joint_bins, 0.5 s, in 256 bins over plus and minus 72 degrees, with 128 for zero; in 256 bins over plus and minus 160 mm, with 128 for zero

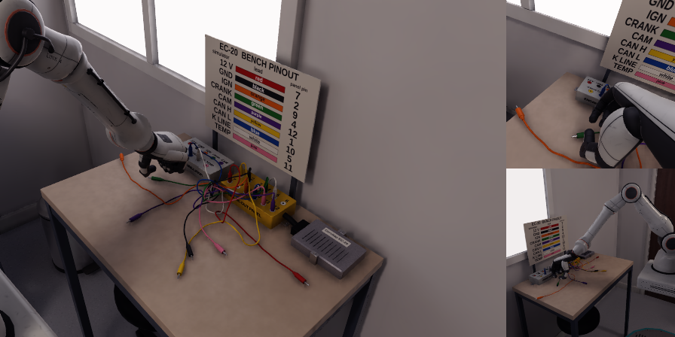R joints -21 35 108 10 -7 24, 682 285 44, 4 33 -94, 100 -5 2, 5, tips 24 48 154, 25 87 157, 9 62 105, -14 57 94, -30 56 85. Torso joints 582. Base. Camera 57 -570 778, 65 51 -57, 65 -76 6

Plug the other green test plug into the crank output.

130 129 126 77 128 172 9 128 128 128 128 128 128 128 128 128 128 128 128 128 128 128 128 128 128 128
